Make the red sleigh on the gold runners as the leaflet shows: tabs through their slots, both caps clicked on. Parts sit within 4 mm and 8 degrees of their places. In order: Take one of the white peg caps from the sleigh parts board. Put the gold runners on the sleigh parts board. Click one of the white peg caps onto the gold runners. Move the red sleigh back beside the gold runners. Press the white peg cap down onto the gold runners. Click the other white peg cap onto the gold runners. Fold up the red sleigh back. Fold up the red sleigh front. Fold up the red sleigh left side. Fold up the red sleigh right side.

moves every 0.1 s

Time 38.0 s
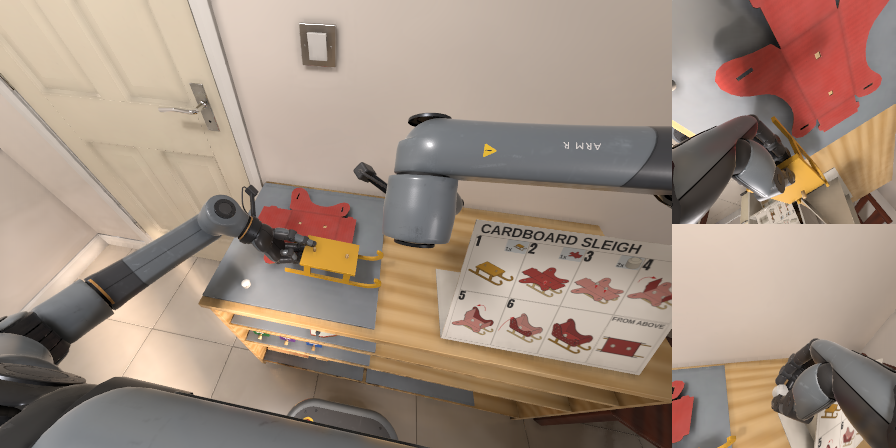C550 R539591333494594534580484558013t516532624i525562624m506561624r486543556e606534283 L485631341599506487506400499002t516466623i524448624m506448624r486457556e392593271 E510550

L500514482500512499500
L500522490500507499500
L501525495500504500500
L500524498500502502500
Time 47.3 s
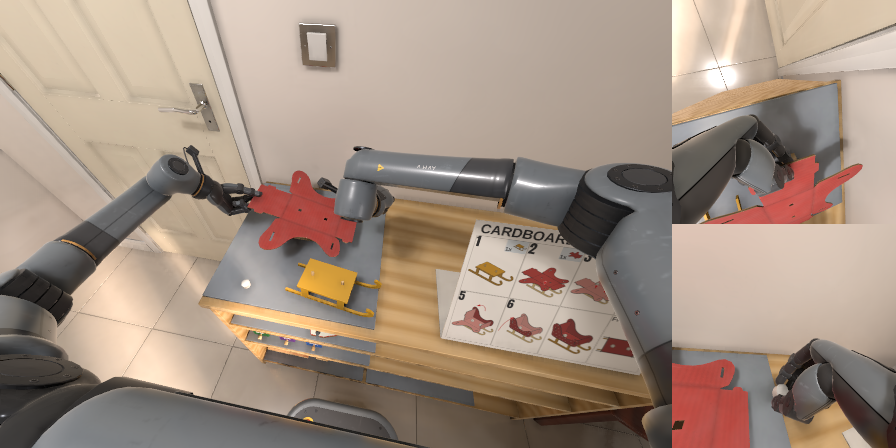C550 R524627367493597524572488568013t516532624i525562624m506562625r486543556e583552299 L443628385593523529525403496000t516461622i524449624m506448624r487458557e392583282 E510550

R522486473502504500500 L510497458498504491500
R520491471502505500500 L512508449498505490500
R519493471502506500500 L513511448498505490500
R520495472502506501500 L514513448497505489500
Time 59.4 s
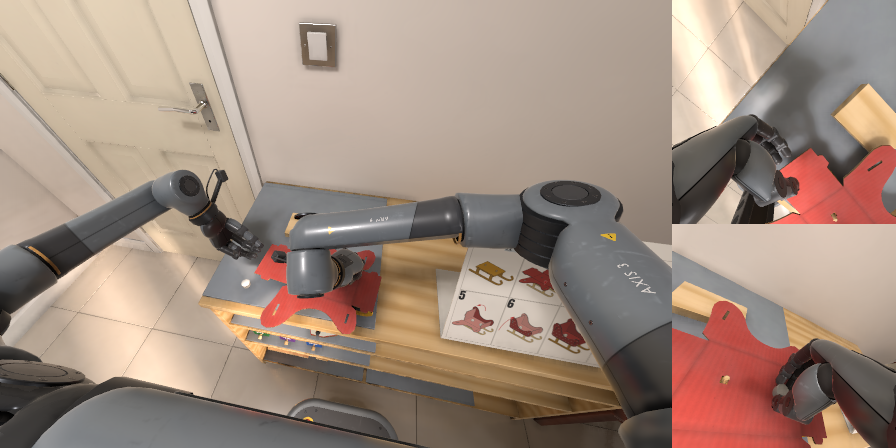C550 R504641325500600500564500577014t517532623i525563624m506563624r487540560e570561302 L448637346583547471544412485029t517477623i526431624m506430625r487460567e384575275 E510550

R500497500r500501497
hold
hold
Rr500501498
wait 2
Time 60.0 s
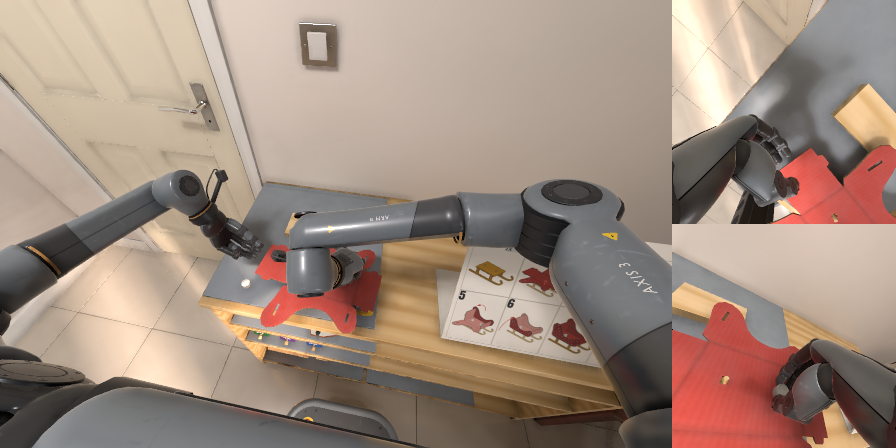C550 R504640325500600500564500577014t517532623i525563624m506563625r487542557e570560302 L448637346583547471544412485029t517477623i526431624m506430625r487460567e384575275 E510550

R500501500t500505499i500498499m500497499 L499498498502501503500t500503500i500497500m500497500
R500503500t501500500i500499500m500499500r500499501 L498496496504503507500
Rt500499500i500501500m500501500 L497493493506504511500i500497500
R501499499t500499500i500502500m500502500r500500501 L496491492508505513500
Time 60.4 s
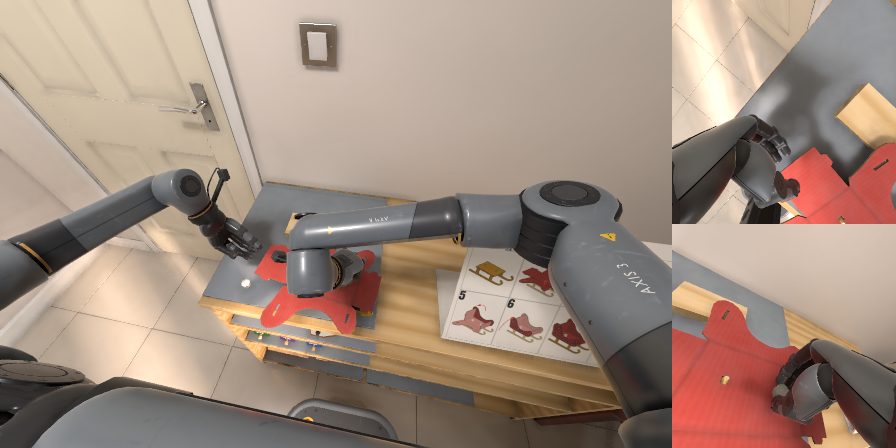C550 R504641325500600500564500577016t517531624i525563625m506563625r487542557e570561302 L448636344579554471550416480034t517479623i526428624m506428625r487460567e383571274 E510550

R501493499t500498500i500503500m500503500 L495491492509506514500
R501486500500501500500t500498500i500503500m500503500 L496491491509506515500
R503477499499503503500t500494500i500505500m500505500r500499503 L496492491508506515500
R506472498499505506500i500503500r500499505 L496493490508506514500
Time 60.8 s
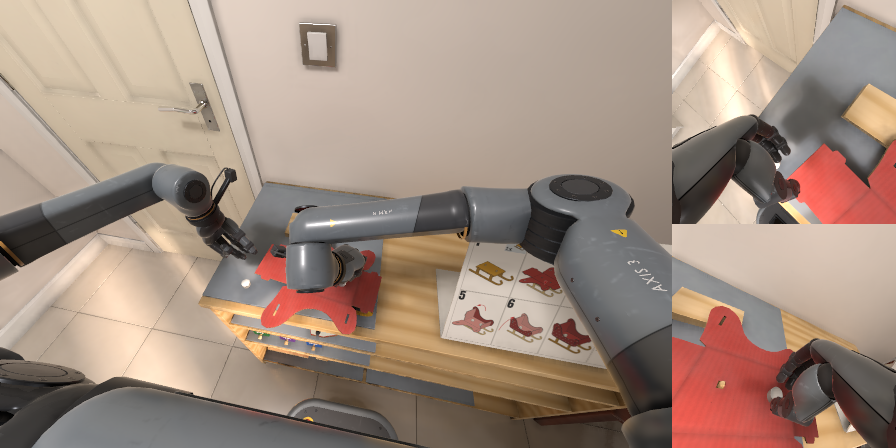C550 R504636325498600499565502576023t517528624i525567625m506567625r487542558e572558302 L445633340561575474565434463035t517479623i526427624m506427625r487460567e380562273 E510550

R510478498498509509500i500502500m500502500r500499505 L496496490509506514500
R513487497496512511500r500499506 L496499490509506515500
R515493497496513513500 L497502490508506515500
R515495497496513514500r500500503e532509485 L497505491508506515500
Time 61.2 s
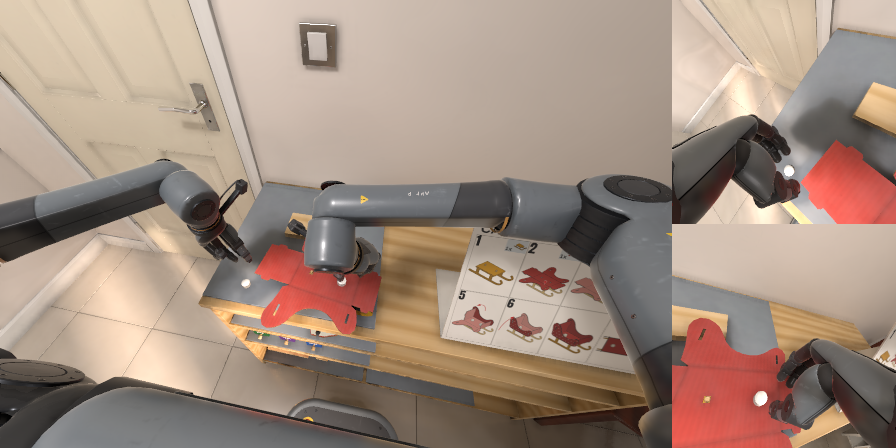C550 R508629324485599497574513566029t517524624i526569625m506570625r487540565e583557299 L442632337543588479573452451035t517479623i526427624m506427625r487460567e379556273 E510550

R515497496496513513500 L497507491508506515500
R515498496496513513500 L498508492508506515500
R515499496496513513500 L498509492509506514500
R515500496496512514500 L498510491509506514500
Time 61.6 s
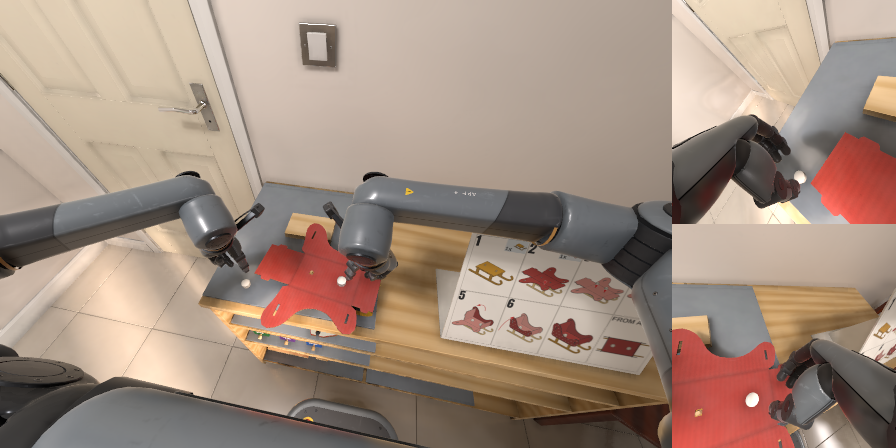C550 R515627322462593497581535547029t517524624i526569625m506570625r487540566e596560291 L440636333519598489576479438036t517479623i526427624m506427625r487460567e380558274 E510550

R515501496496512514500 L497512491508505515500
R515502496496513513500 L498514493508505514500
R514503496496513513500 L499515496505503508500
R513504496496513513500 L500513498502501503500
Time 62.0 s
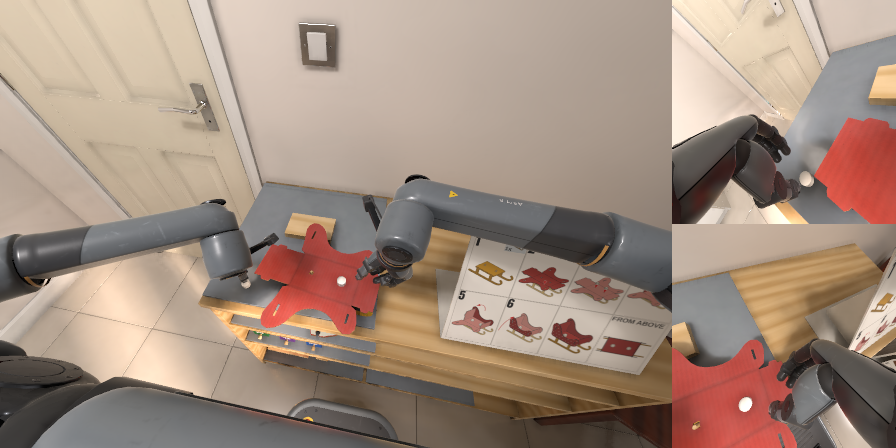C550 R520628320444583501580553529029t517524624i526569625m506570625r487540566e607563281 L438642331501600500574499432036t517479623i526427624m506427625r487460567e381564276 E510550

R513506496496513513500 L500508499
R512507496497513514500 L500504499
R512508496497513514500
R511509497496513513500
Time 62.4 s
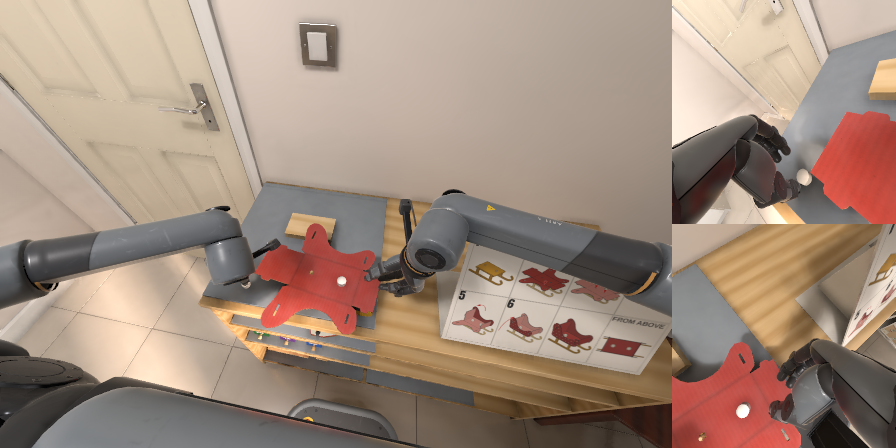C550 R525630319430570510571570511029t517524624i526569625m506570625r487540566e616565269 L438644331500600500573500432036t517479623i526427624m506427625r487460567e382566276 E510550

R510511497496513513500
R510512497496513514500
R510512496496512514500
R509511496497512513500
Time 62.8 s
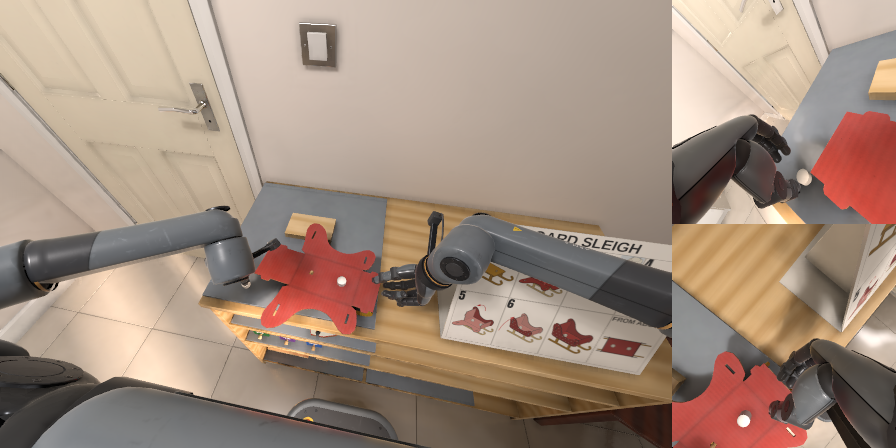C550 R529635318420556520556582493029t517524624i526569625m506570625r487540566e621568258 L438644331500600500573500432036t517479623i526427624m506427625r487460567e382566276 E510550

R508509497497510510500
R506507498498508507500
R503504499499504504500
R500501499500502502500
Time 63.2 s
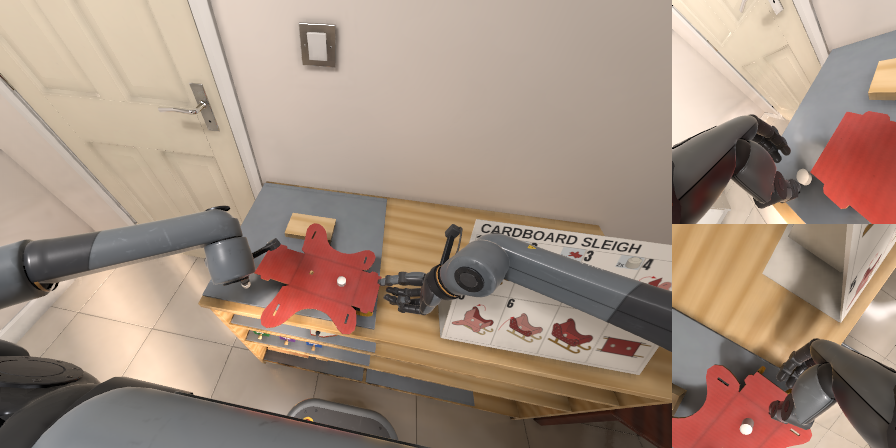C550 R532638317417548529545588485029t517524624i526569625m506570625r487540566e623569252 L438644331500600500573500432036t517479623i526427624m506427625r487460567e382566276 E510550

R500500500500500501500
hold
R500500500500500500500
hold
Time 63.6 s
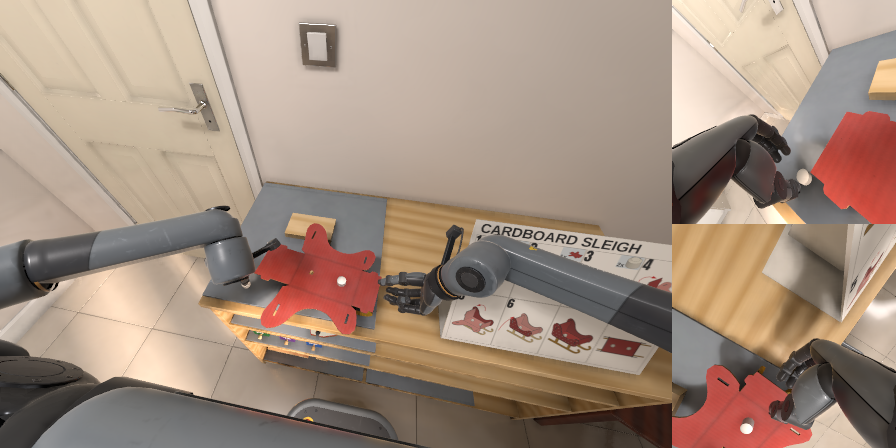C550 R532638317417547529544588485029t517524624i526569625m506570625r487540566e623569252 L438644331500600500573500432036t517479623i526427624m506427625r487460567e382566276 E510550

hold
L502506500
L505512501
L506517501
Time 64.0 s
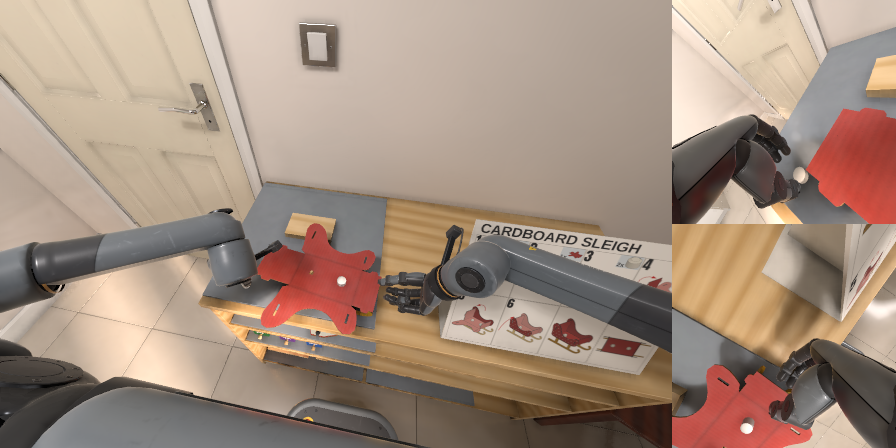C550 R531638317417547529544588485029t517524624i526569625m506570625r487540566e623569252 L439647331500600500573500432036t517479623i526427624m506427625r487460567e383568276 E510550

L504519500e505517499
L502517500
L500513500
L500507500
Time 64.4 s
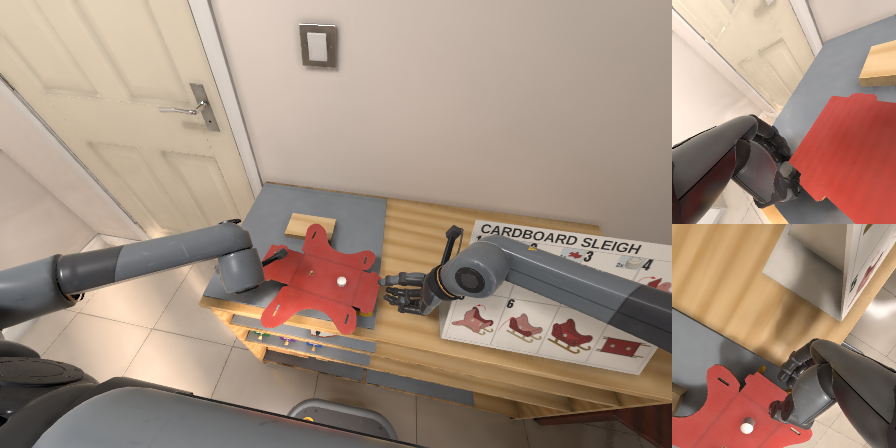C550 R531638317417547529544588485029t517524624i526569625m506570625r487540566e623569252 L440654331500600500573500432036t517479623i526427624m506427625r487460567e384574276 E510550

hold
hold
L500502499
L500504499
hold
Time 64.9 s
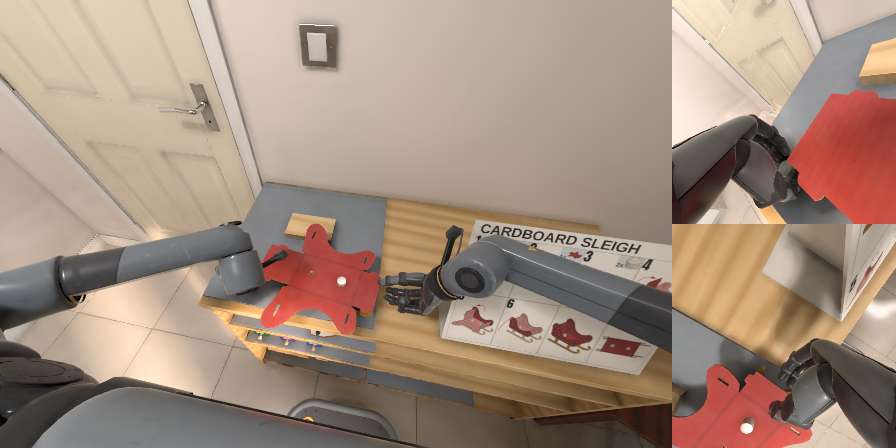C550 R531638317417547529544588485029t517524624i526569625m506570625r487540566e623569252 L440655331500600500573500432035t517479623i526427624m506428625r487460567e384574276 E510550

hold
hold
L499502500t500495500i500504500m500505500
L499500500
Lt500495500i500504500m500505500
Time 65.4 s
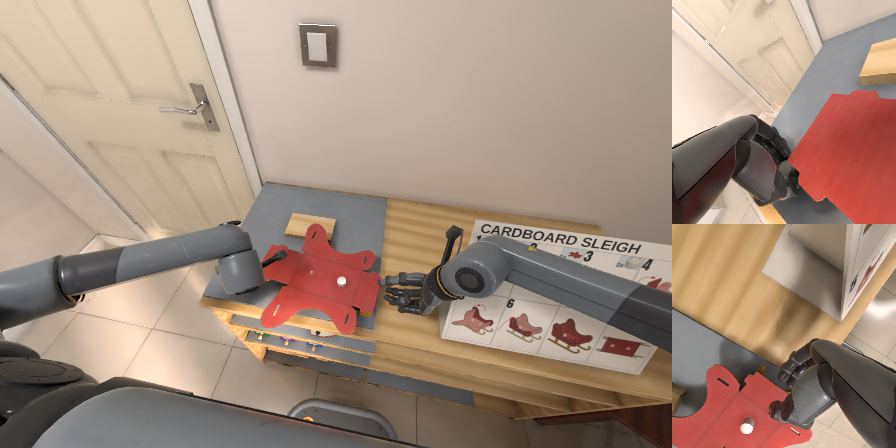C550 R531638317417547529544588485029t517524624i526569625m506570625r487540566e623569252 L440655331500600500573500432028t517476623i526430624m506432625r487460567e384574276 E510550

Lt500496500i500504500m500505500
Lt500496500i500504500m500505500
Lt500496500i500504500m500505500
Lt500496500i500504500m500505500
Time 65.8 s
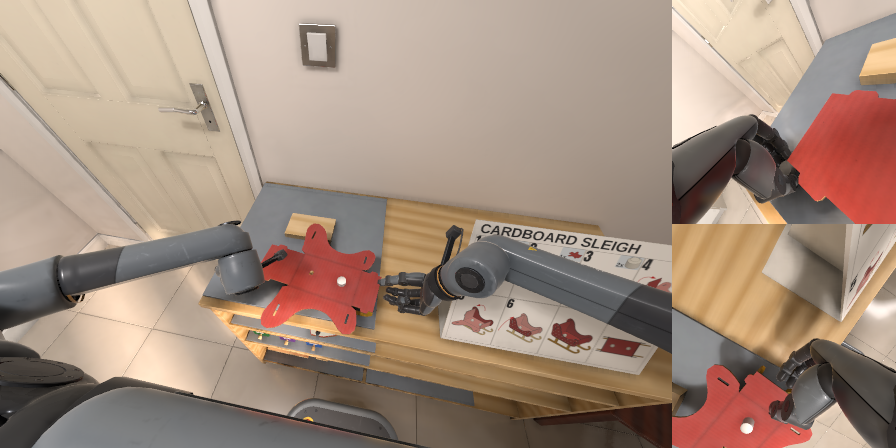C550 R531638317417547529544588485029t517524624i526569625m506570625r487540566e623569252 L440655331500600500573500432020t517472624i525435625m506437625r487460567e384574276 E510550

L500499500t500496500i500504500m500505500
L499493500t499500500i500505500m500501500
L500485501t500501500i500505500
L500474501500501500500i500505500
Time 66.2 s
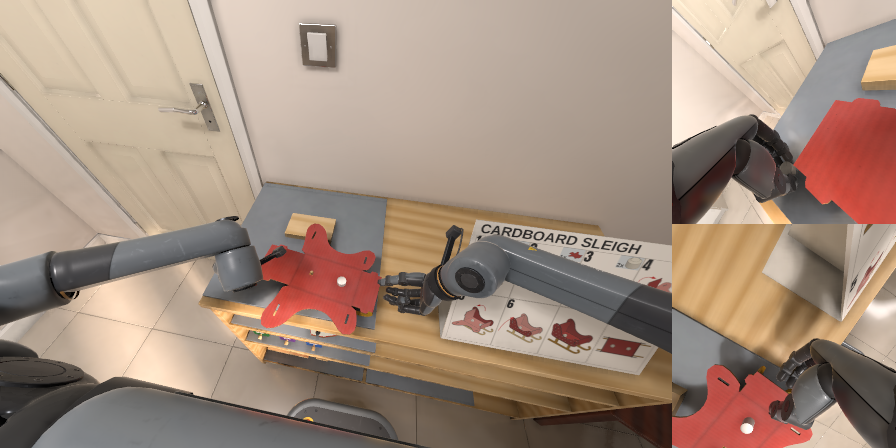C550 R531638317417547529544588485029t517524624i526569625m506570625r487540566e623569252 L440652331500600500573500432017t517473624i525439625m506438625r487460567e384572276 E510550

L500464500500502500500t501494499i500501500m500503499
L501454500500503500500t501488497i500502499m500505498r500500498
L505450500500505500500t501483495i500504498m500507497r500500497
L522462500500507500500t501483495i499507497m500508496
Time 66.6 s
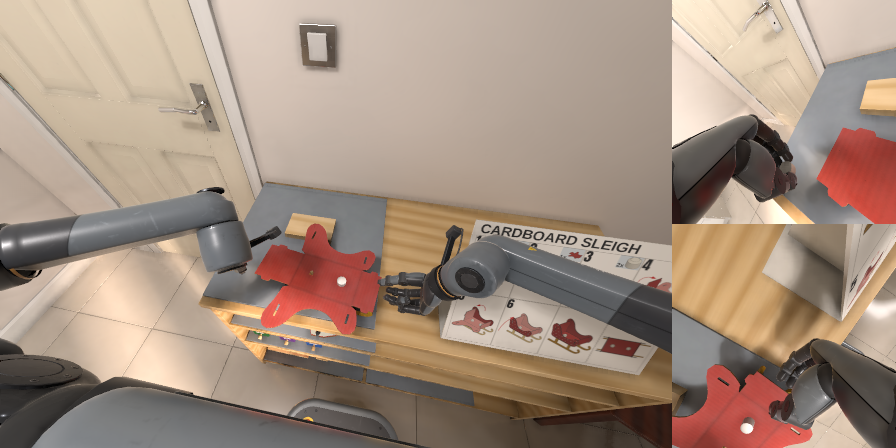C550 R531638317417547529544588485029t517524624i526569625m506570625r487540566e623569252 L441633331500600500570500429014t517470623i525439625m506439625r487460565e381560276 E510550

L541478501499508500500i499508497m500509496r500500497
L552490501499508500500r500500497
L556497501500507500500r500500497e534530540
L556500501500506500500r500500497e539517545
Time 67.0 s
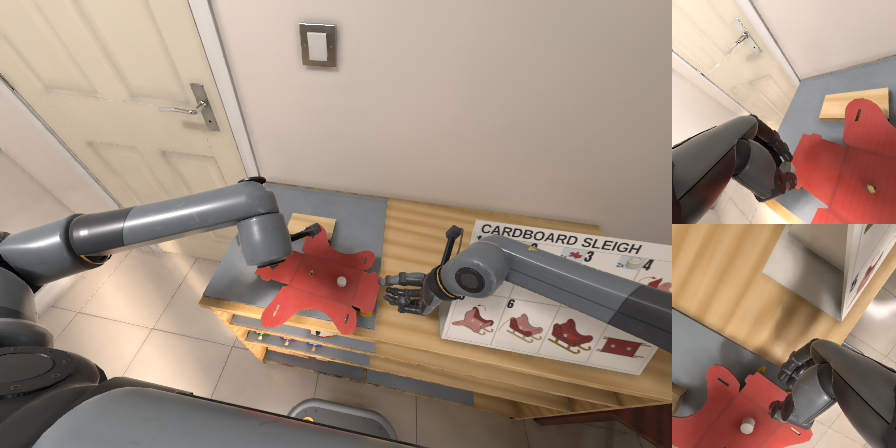C550 R531638317417547529544588485029t517524624i526569625m506570625r487540566e623569252 L464627331500600500561500421014t517470623i525440624m506439624r487460561e391570289 E510550

L554501501500506500500e541505545
L548503500500506500500r500499497e539499538
L540506500500505500500e534496530
L523509500e522496518
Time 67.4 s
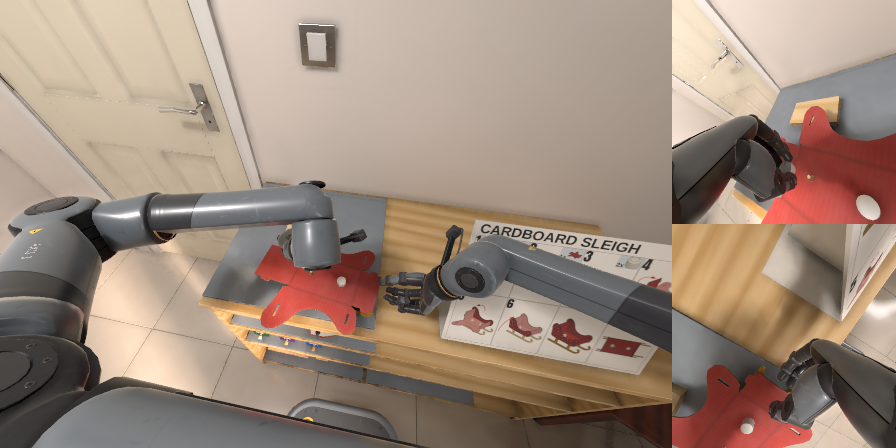C550 R531638317417547529544588485029t517524624i526569625m506570625r487540566e623569252 L483629332499600500554500416014t517470623i525440624m506439624r487459558e407571306 E510550

L508512499500501499500r500499499e508497507
L500509499e501496502
L498504500e499495501
hold
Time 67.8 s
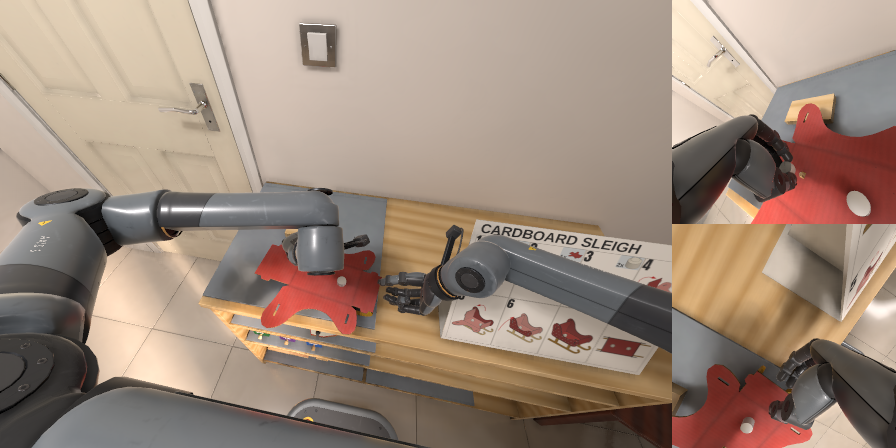C550 R532638317417547529544588485029t517524624i526569625m506570625r487540566e623569252 L484632332500600500554500416014t517470623i525440624m506439624r487458557e410569308 E510550

hold
L502506501e505496504
L503512502e507495506
L503515502e508494507
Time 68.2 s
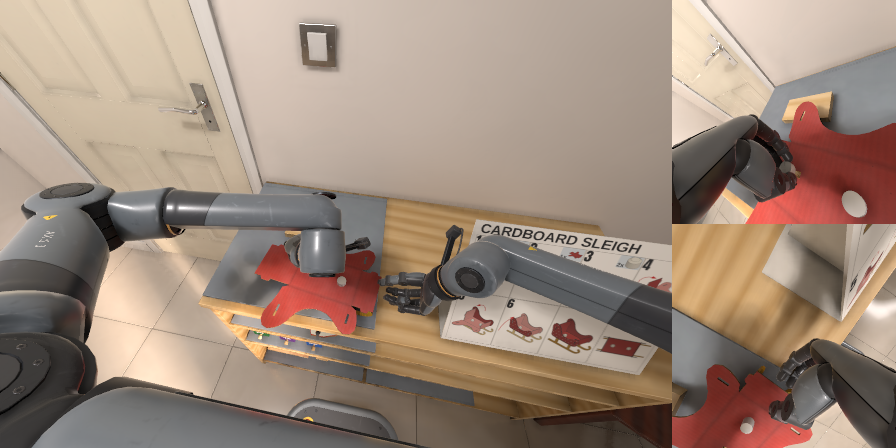C550 R531638317417547529544588485029t517524624i526569625m506570625r487540566e623569252 L485636332500600500554500416014t517470623i525440624m506439624r487458557e411568309 E510550

L501515501e507493506
L500511500
L500507500
hold
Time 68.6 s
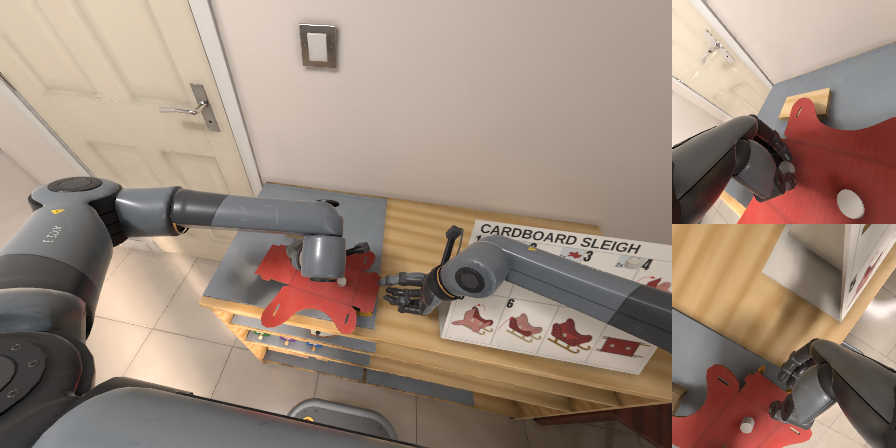C550 R531638317417547529544588485029t517524624i526569625m506570625r487540566e623569252 L485639333500600500554500416013t516469623i525440624m506439624r487458557e413567311 E510550

L500504500
L500504500
hold
hold
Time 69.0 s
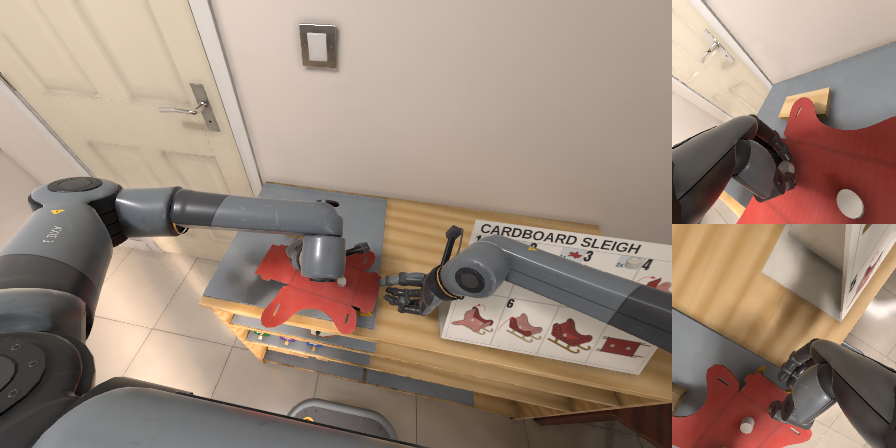C550 R531638317417547529544588485029t517524624i526569625m506570625r487540566e623569252 L485639333500600500554500416013t516469623i525441624m506439624r487458557e413567311 E510550

L500501500
L500499499
L501497499
L501496499
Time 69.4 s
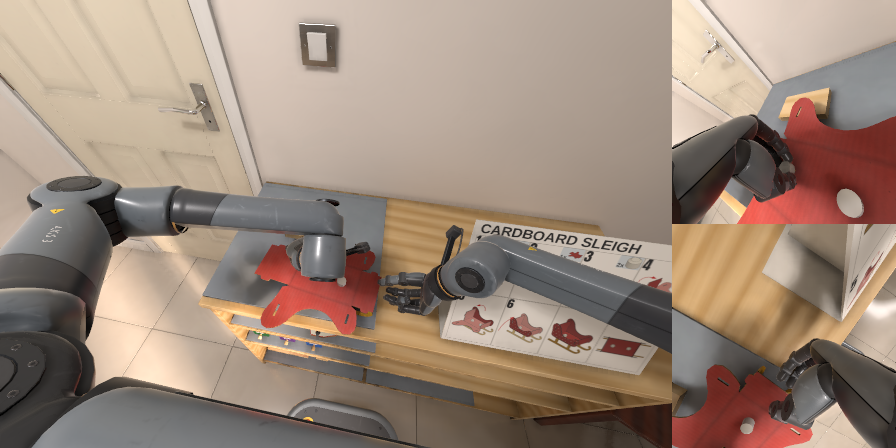C550 R531638317417547529544588485029t517524624i526569625m506570625r487540566e623569252 L485639332500600500554500416013t516469623i525441624m506439625r487458557e413566311 E510550

L501498500
L500502500
L500504500
L500505500
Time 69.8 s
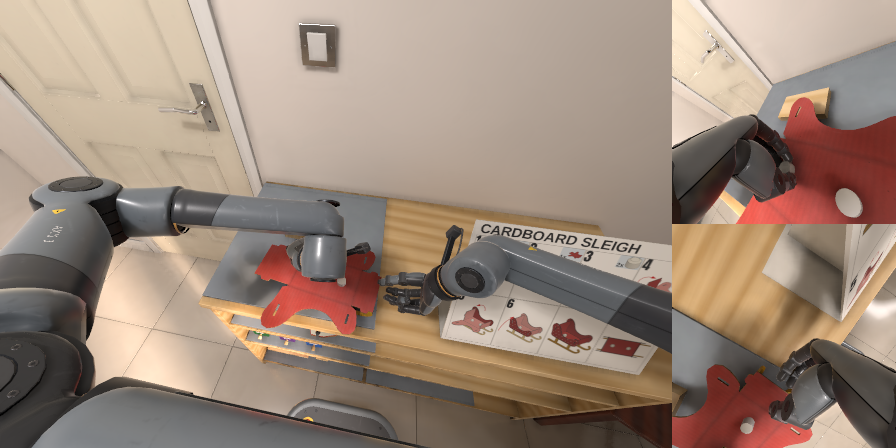C550 R531638317417547529544588485029t517524624i526569625m506570625r487540566e623569252 L485639332500600500554500416013t517469623i525441624m506439625r487458557e413567311 E510550

L500505500
hold
L499501499
hold
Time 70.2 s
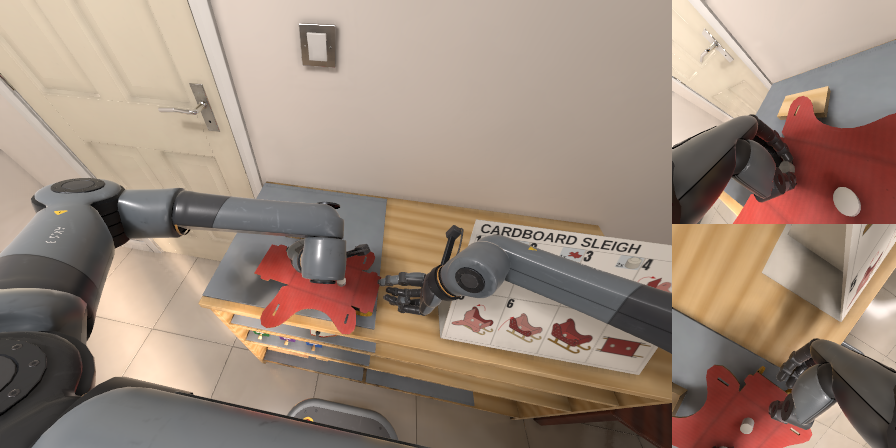C550 R531638317417547529544588485029t517524624i526569625m506570625r487540566e623569252 L485640332500600500554500416013t517469623i525441624m506439624r487458557e413567311 E510550

L500501500
L500501500
Lt501489497i500504499m500507497
Lt500496499i500501499m500502499
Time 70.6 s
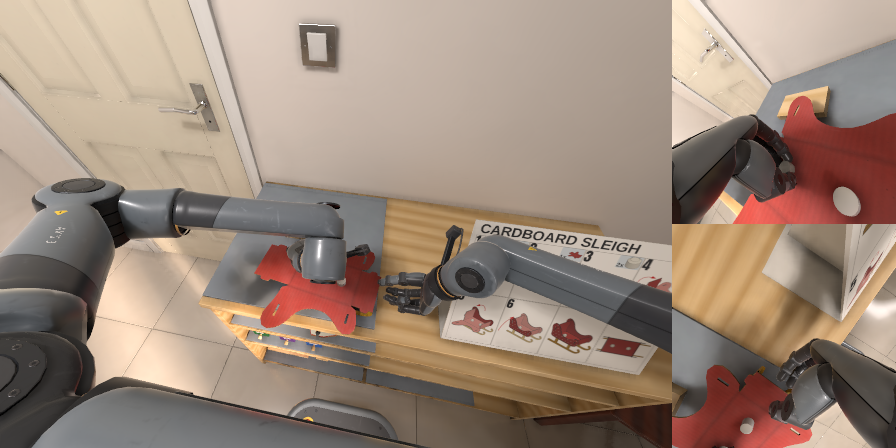C550 R531638317417547529544588485029t517524624i526569625m506570625r487540566e623569252 L485640332500600500554500416013t517470623i525440624m506439624r487458557e413567311 E510550

Lt500501500i500499500m500499500
Lt500501500i500499500m500499500
Lt500502500i500498500m500498500
Lt500502500i500497500m500498500
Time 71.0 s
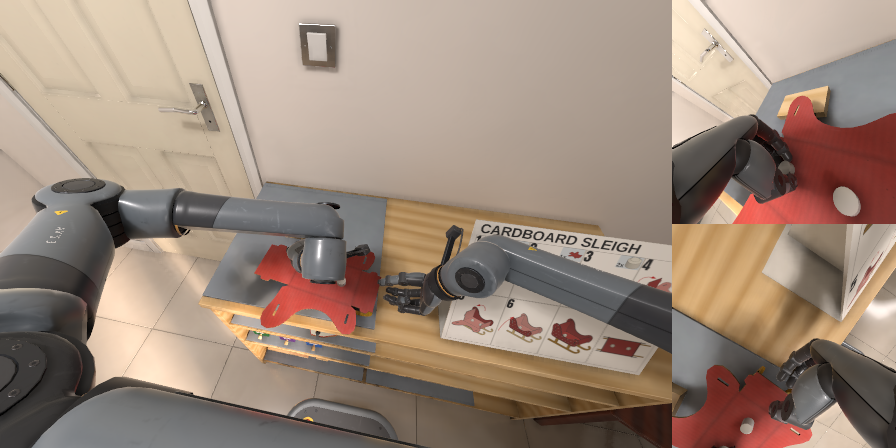C550 R531638317417547529544588485029t517524624i526569625m506570625r487540566e623569252 L485641332500600500554500416018t517472623i525438624m506437624r487458557e413567311 E510550

Lt500506500i501493500m500493500r500501501
Lt500507500i501493500r500501505
Lt500507500r500501505
Lr500501506
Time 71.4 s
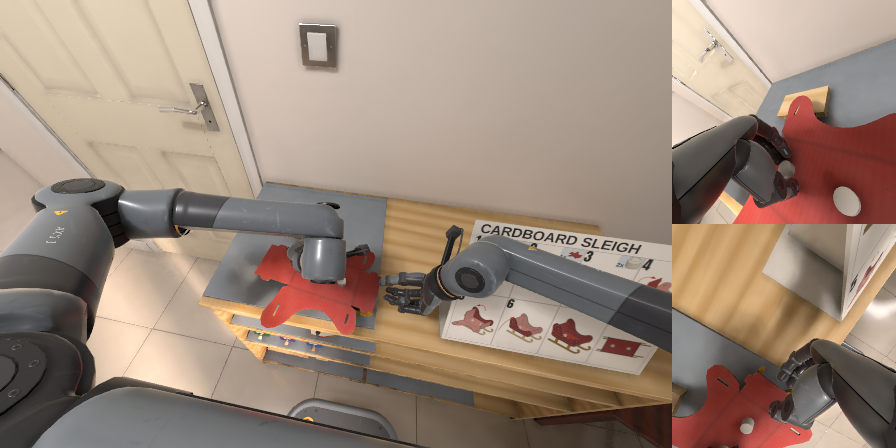C550 R531638317417547529544588485029t517524624i526569625m506570625r487540566e623569252 L485641332500600500554500416030t517478623i525431624m506432624r487459561e413567311 E510550

Lt500503500m500498500r500501505
Lt500499500
L500499500t500496500i500499501m500501500r500500502
L500495500t501490499i500502500m500504499r500500499
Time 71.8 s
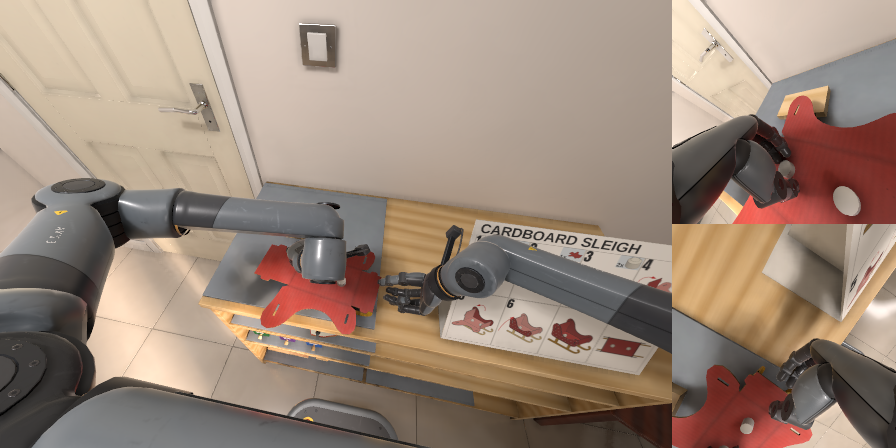C550 R531638317417547529544588485029t517524624i526569625m506570625r487540566e623569252 L485641332500600500554500416031t517478623i526431624m506430624r487460566e413567311 E510550

L500490500t501485497i500505499m500507498r500500497
L500487500t500501500i500499500m500498500r500500501
L499486502m500496501
L494492509t499508502i500497501
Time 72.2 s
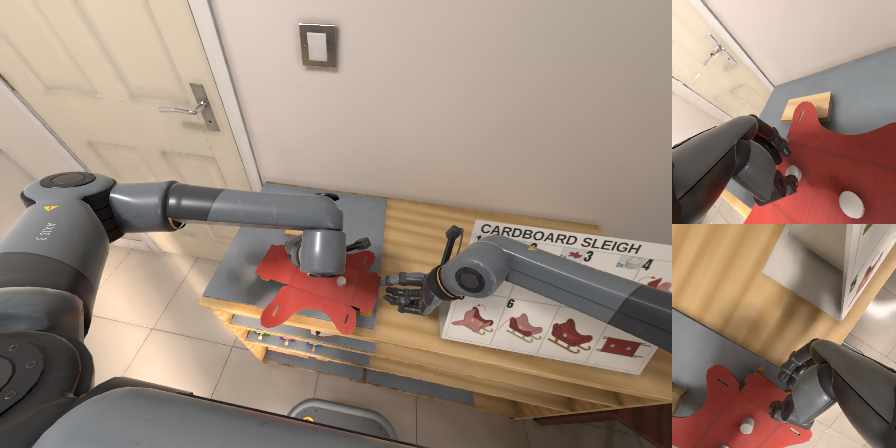C550 R531638317417547529544588485029t517524624i526569625m506570625r487540566e623569252 L485635333500600500554500416027t517474623i526430624m506431624r487460566e412565311 E510550

L489499516
L491506512
L496511504
L500512500
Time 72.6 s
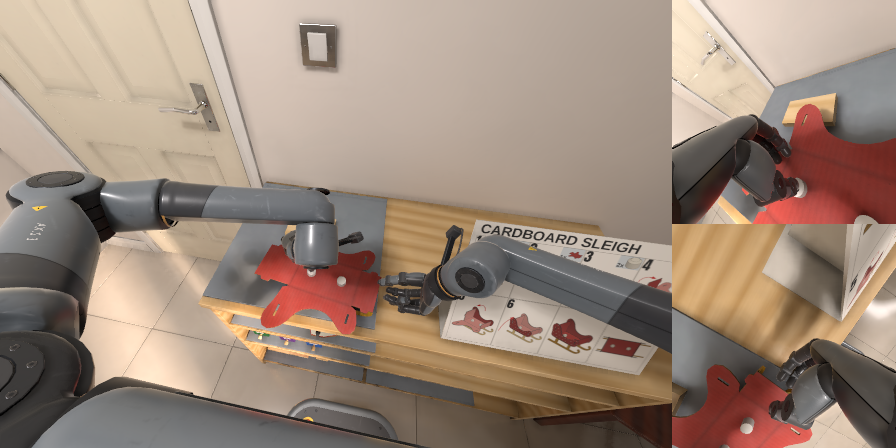C550 R532638317417547529544588485029t517524624i526569625m506570625r487540566e623569252 L482637337501600500554499416030t516476623i526430625m506430624r487460567e410564310 E510550

L500513499500500501500
L499514500t501500500
L498513500t502501501
L497508501
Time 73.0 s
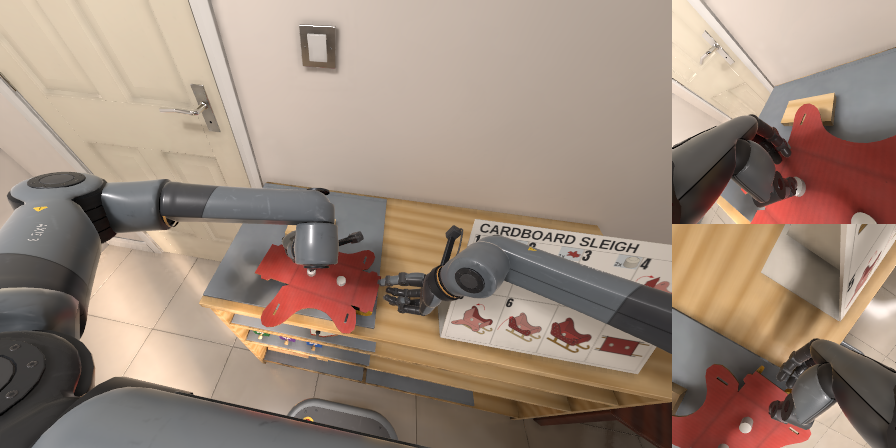C550 R531638317417547529544588485029t517524624i526569625m506570625r487540566e623569253 L482637337501600499554499416028t515475623i526430625m506430624r487460567e410564311 E510550

L498502500t503501501
L500497498t502501501
L503493496
L507494490
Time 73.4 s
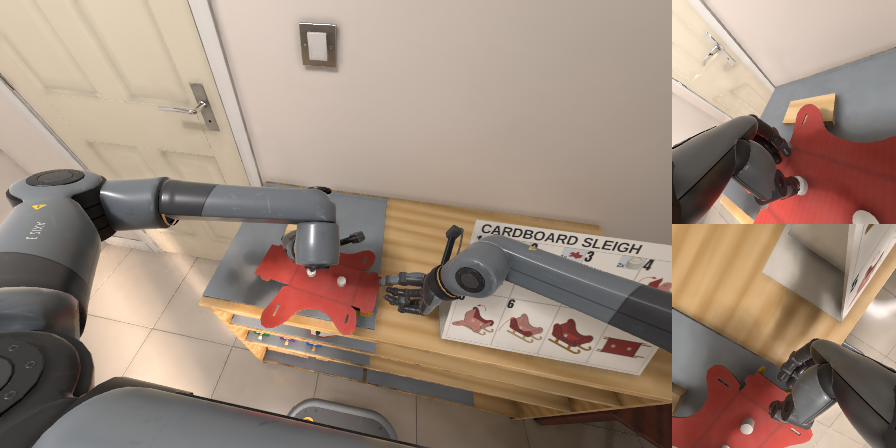C550 R531638317417547529544588485029t517524624i526569625m506570625r487540566e623569252 L483635335500600500554500416030t518476624i526430625m506430624r487460567e411563310 E510550

L510500486t499500500
L507508490
L503512497
L499513500
